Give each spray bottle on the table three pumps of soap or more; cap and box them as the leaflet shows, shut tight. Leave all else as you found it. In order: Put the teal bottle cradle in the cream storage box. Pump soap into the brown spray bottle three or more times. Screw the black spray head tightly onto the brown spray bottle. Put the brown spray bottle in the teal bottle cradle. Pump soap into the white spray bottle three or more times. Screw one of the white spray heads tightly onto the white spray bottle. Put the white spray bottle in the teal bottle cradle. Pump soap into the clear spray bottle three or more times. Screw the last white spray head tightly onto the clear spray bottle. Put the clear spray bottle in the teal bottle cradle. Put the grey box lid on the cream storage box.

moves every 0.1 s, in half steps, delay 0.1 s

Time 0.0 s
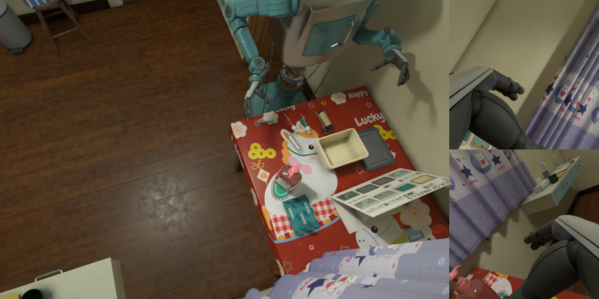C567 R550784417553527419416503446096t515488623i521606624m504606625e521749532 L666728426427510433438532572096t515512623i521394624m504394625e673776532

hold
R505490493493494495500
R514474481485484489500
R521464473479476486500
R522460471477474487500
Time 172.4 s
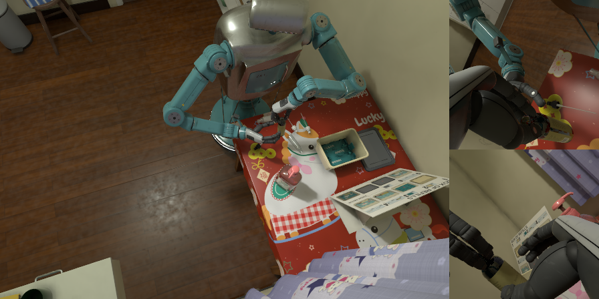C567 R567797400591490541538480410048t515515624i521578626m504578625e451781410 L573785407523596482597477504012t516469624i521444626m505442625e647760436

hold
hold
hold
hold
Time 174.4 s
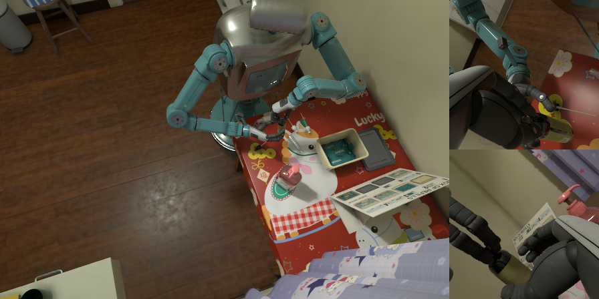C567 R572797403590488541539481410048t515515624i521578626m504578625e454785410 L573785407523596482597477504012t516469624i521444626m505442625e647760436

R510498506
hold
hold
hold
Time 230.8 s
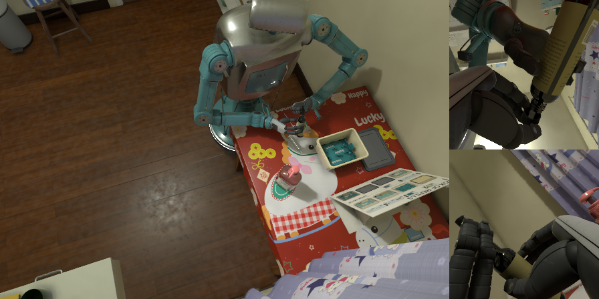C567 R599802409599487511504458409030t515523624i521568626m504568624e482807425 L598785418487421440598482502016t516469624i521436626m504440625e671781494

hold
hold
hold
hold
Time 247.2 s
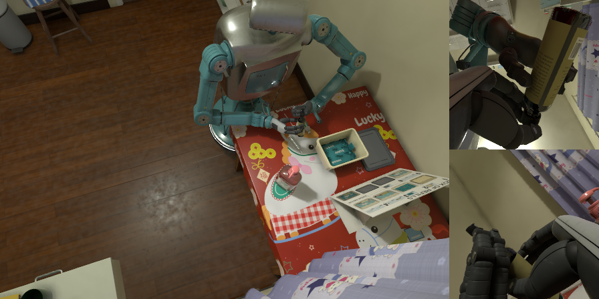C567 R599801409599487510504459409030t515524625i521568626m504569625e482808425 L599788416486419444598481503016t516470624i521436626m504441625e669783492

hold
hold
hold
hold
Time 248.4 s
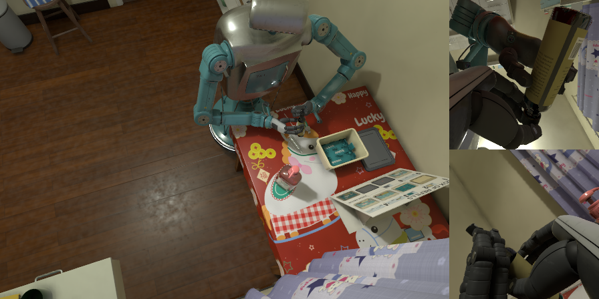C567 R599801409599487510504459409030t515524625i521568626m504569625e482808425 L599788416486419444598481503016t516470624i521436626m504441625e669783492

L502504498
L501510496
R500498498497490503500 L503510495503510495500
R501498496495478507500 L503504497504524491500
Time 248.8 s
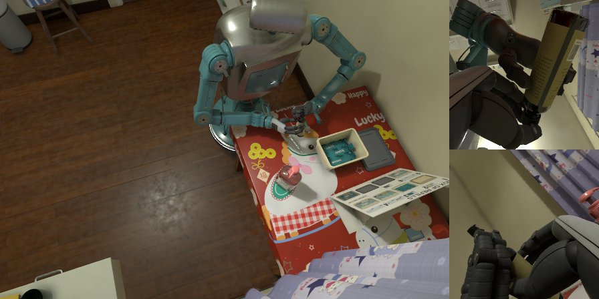C567 R599802409599487510504459409030t515524625i521568626m504569625e482808425 L599789416486419444598481503016t516470624i521436626m504441625e669784491

R501496494494470511500 L505500497505534487500t502485496i499507498
R501496496493468514500 L505500497507536484500t502484495i499508498e521460467
R501496496492468512500 L506500499507534484500t503482494i499509497m500507497
R503496495494468511500 L507500496507534486500
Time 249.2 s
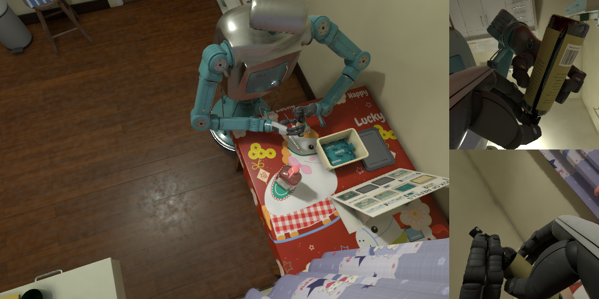C567 R599801409596495529524456413030t515524625i521568626m504569625e479802415 L599790416467423446595473482016t515469624i521436626m504440625e672778487

R503496495494468511500 L505500497507536486500t503483495
R503496495495470513500 L505500497507536486500
R503498495493470514500 L505500497507534486500
R503496495492468512500 L505500495505534487500
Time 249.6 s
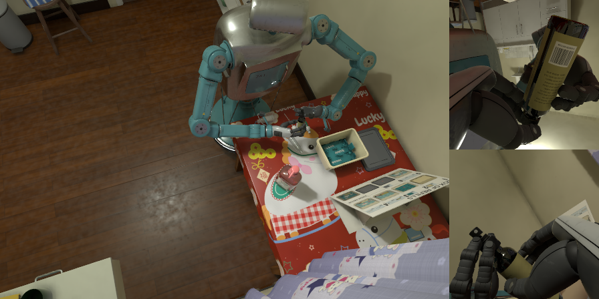C567 R599801409586505550547456423030t515524625i521568626m504569625e479792401 L599790415447429453584466458016t515469624i521436625m504440625e674772480

R503496495494468511500 L503498495505536487500
R505496495494468511500 L505498495507536484500
R505496497494468511500 L503500495507536484500e489478449
R505496497492468512500 L503500495507534486500
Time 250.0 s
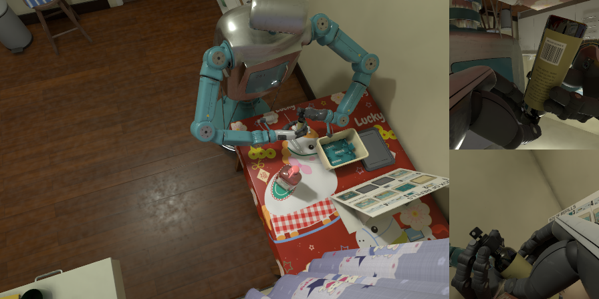C567 R599801409572514568566458438030t515524625i521568626m504569625e485778388 L599790415430437465567460437016t515469624i521436625m504440625e673768472

R503496497492470512500 L503498495507534486500
R503496497495470513500 L503498495505534487500
R505498497495468513500 L503500495505534487500
R505498497494468511500 L503500495507534486500t502485495i500509498
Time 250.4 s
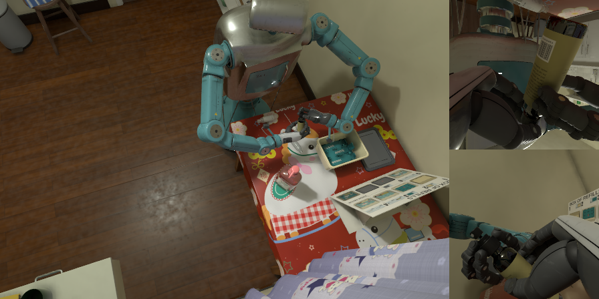C567 R600801409554523581582463456030t515524625i521568626m504569625e494765380 L599789415418446482545458421016t516469624i521436625m504440625e670764461

R506496499492468512500 L503498495507536486500t502486496i500508498m501506497e467484444
R506496499492470512500 L501498496505534487500t502488497i500507499
R504498499496480509500 L501498496504522491500t502486496i499508498
Lt502487496
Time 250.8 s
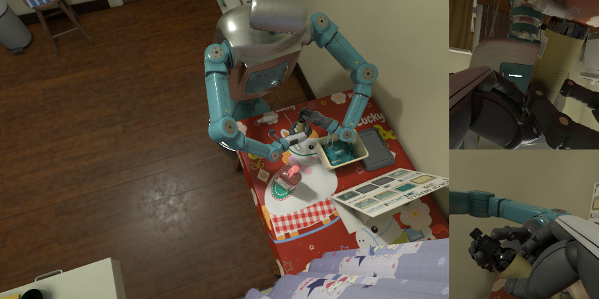C567 R600801408532531590593469478029t515524625i521568626m504569625e507754378 L599789415411455501520458411016t515469624i522436626m504440625e664761451

R498500500500498500500 L500500500500502500500i499507498
R500498500
Lt502485495i500509497m500507497
Lt503483495
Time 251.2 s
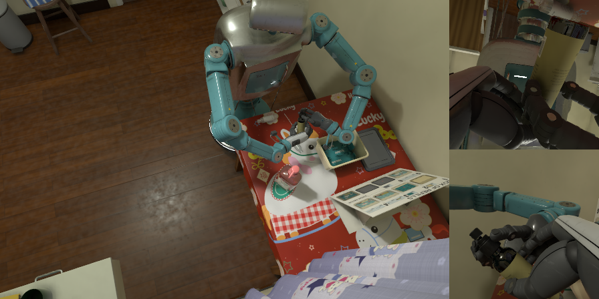C567 R600801408528532591594471481029t515524625i521568626m504569625e509753378 L599789415410457504515459410016t516469624i521436626m505440625e662761449

Li499510497
hold
hold
hold
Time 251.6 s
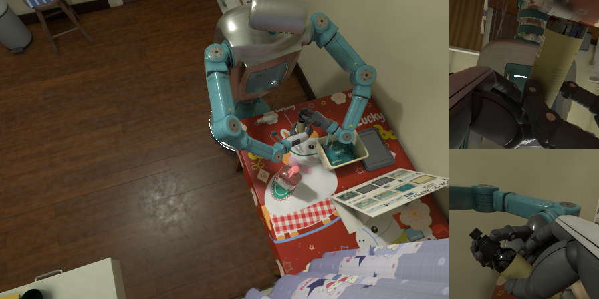C567 R600801408528532591594471481030t515524625i521568626m504569625e509753378 L599789415410456504516459410016t516469624i521436626m504440625e662761449

hold
hold
hold
hold
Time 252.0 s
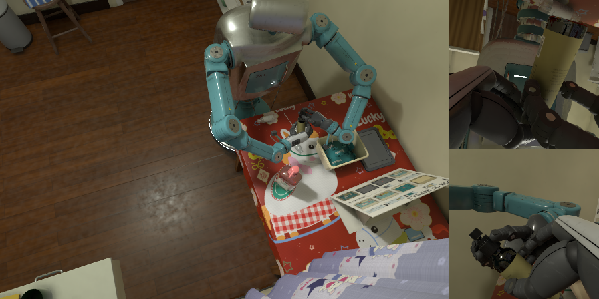C567 R600801408528532591594471481030t515524625i521568626m504569625e509753378 L599789415410456504516459410016t516469624i521436626m504440625e662761449

hold
hold
hold
hold
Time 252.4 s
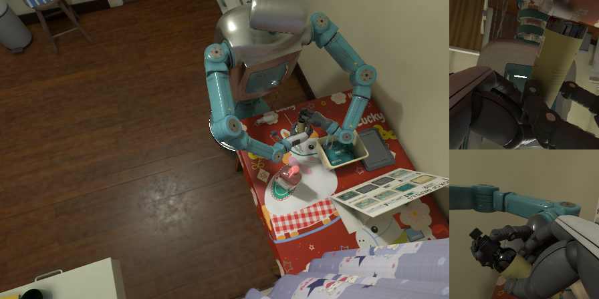C567 R600801408528532591594471481030t515524625i521568626m504569625e509753378 L599789415410456504516459410016t516469624i521436626m504440625e662761449

hold
hold
hold
hold
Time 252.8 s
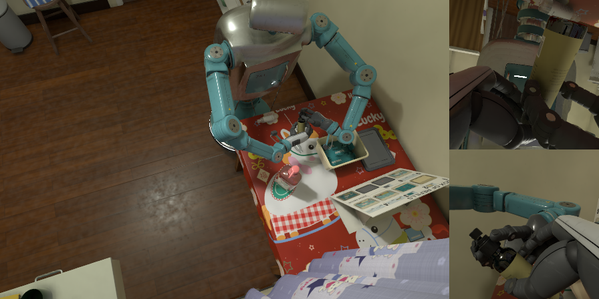C567 R600801408528532591594471481030t515524625i521568626m504569625e509753378 L599789415410456504516459410016t516469624i521436626m504440625e662761449

hold
hold
hold
hold
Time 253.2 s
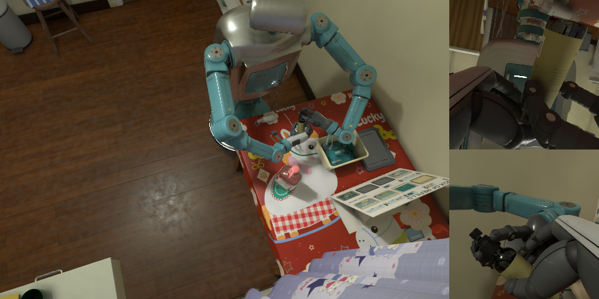C567 R600801408528532591594471481030t515524625i521568626m504569625e509753378 L599789415410456504516459410016t516469624i521436626m504440625e662761449

hold
hold
hold
hold
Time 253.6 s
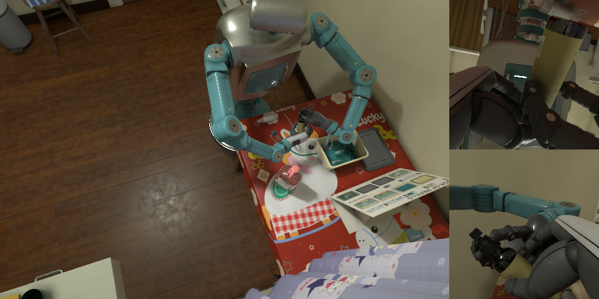C567 R600801408528532591594471481030t515524625i521568626m504569625e509753378 L599789415410456504516459410016t516469624i521436626m504440625e662761449

hold
hold
hold
hold
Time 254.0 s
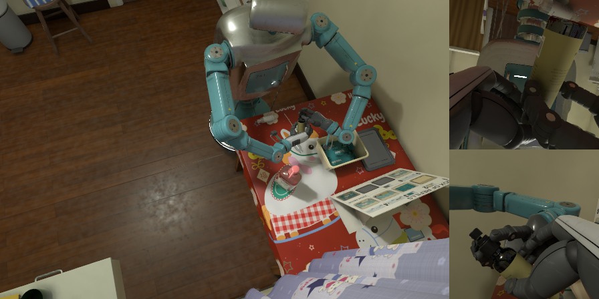C567 R600801408528532591594471481030t515524625i521568626m504569625e509753378 L599789415410456504516459410016t516469624i521436626m504440625e662761449

hold
hold
hold
hold
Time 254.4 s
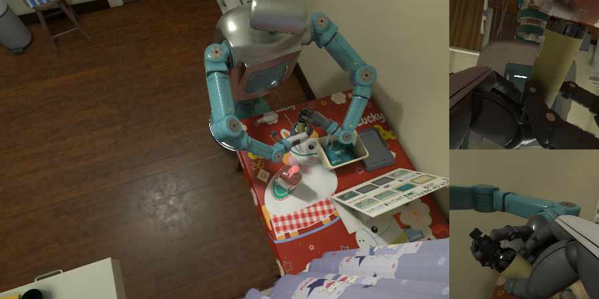C567 R600801408528532591594471481030t515524625i521568626m504569625e509753378 L599789415410456504516459410016t516469624i521436626m504440625e662761449

hold
hold
hold
hold
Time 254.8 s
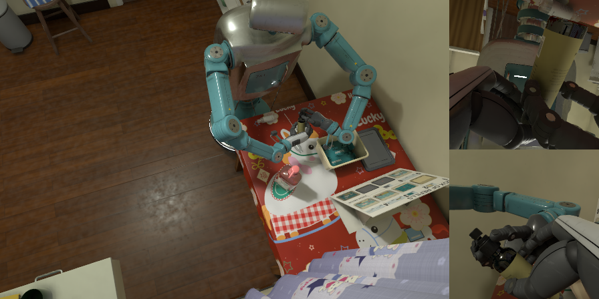C567 R600801408528532591594471481030t515524625i521568626m504569625e509753378 L599789415410456504516459410016t516469624i521436626m504440625e662761449

hold
Lt501490498i500505499m500504499
Lt500499500i500501500m500501500
Lt500501500i500499500m500499500
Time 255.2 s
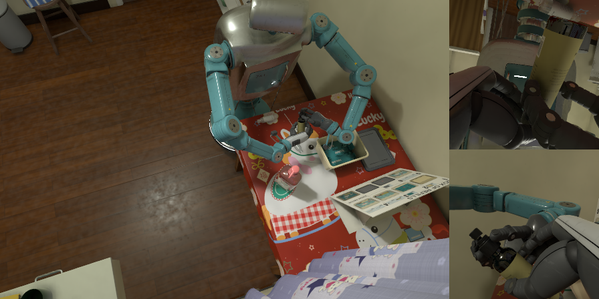C567 R600801408528532591594471481030t515524625i521568626m504569625e509753378 L599789415410456504516459410016t516469624i521436626m504440625e662761449

Lt500501500i500499500m500498500
Lt500502499i500498499m500498499
Lt500502500i500498500m500497500
Lt500508500i500492500m500490500
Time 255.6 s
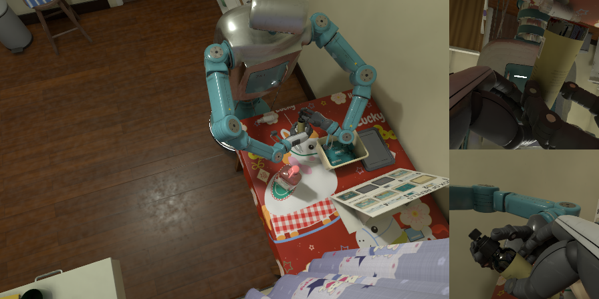C567 R600801408528532591594471481030t515524625i521568626m504569625e509753378 L600789415410456504516459410021t516471625i521433626m504438625e662761449

Lt500509500i500489499m500486499
Li500493499m500490500
Li500498500m500496500
hold
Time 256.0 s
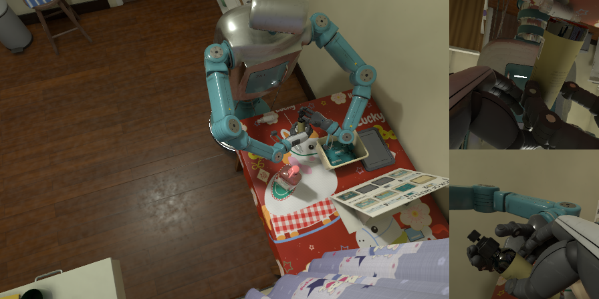C567 R600801408528532591594471481030t515524625i521568626m504569625e509753378 L600789415410456504516459410040t515479624i521424625m504425625e662761449

Li500502500
hold
hold
R498500500502506498500 L500500500502494498500
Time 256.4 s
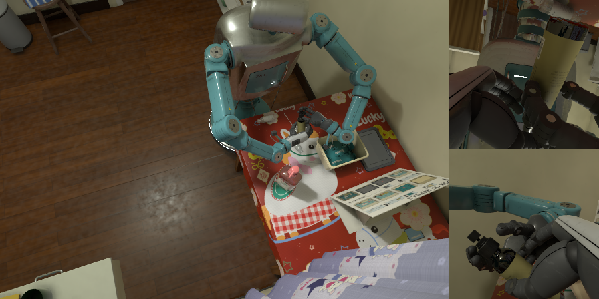C567 R600801408528532591594471481030t515524625i521568626m504569625e509753378 L600789415410456504516459410040t515481624i521426625m504426625e662761449

R497502503504518491500 L501500504502482491500
R495502503505528487500 L501500506501470485500
R495502503507534486500 L501498506502466483500
R494502501507534486500t503521494 L501498506502466483500
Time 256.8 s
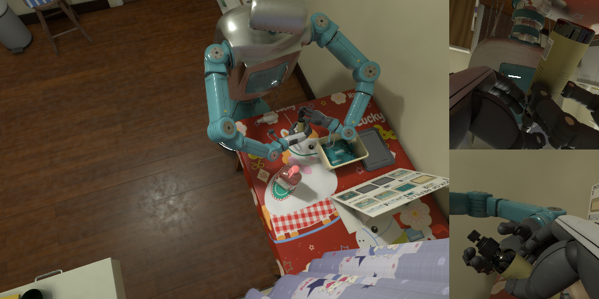C567 R600801409540528588589466470030t514524625i521568626m504569625e502758378 L599790415408461493524459412040t515481624i521426625m504426625e668759455

R492502502507534486500 L501498506504466483500e539470559
R495502503507534486500 L501498506507466484500
R495502505507534486500 L499498506507466486500
R495504505507532486500 L499500506509466486500
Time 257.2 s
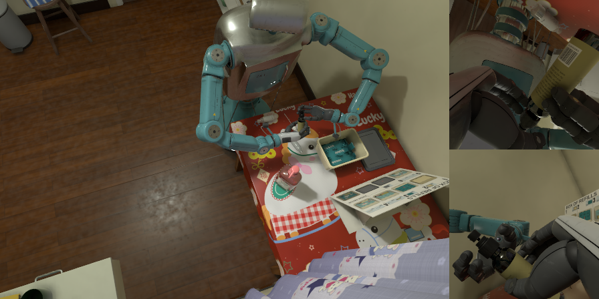C567 R600801409562518576575460448030t515524625i521568626m504569625e490770383 L600790415409473469540458419040t515481624i521426625m504426625e676753467

R495504503507532486500 L499498506511466485500
R495502505507534486500 L499496506512466487500
R497502505507534486500e475570565 L497498507512466487500
R497502507507534484500 L497498507512466489500
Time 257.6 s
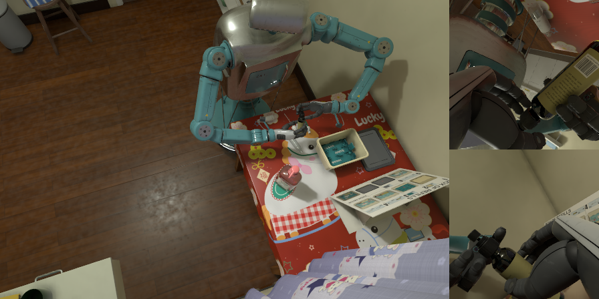C567 R599801409580508559557457430030t515524625i521568626m504569625e481786395 L600790415418485445556459428040t515481624i521426625m504426625e681750479

R497502507507534484500 L497498507514466491500e509480543
R497504507507534486500 L497498505516466490500
R499504506507534486500 L497498505516468490500
R499504506507534486500 L497498505517468492500
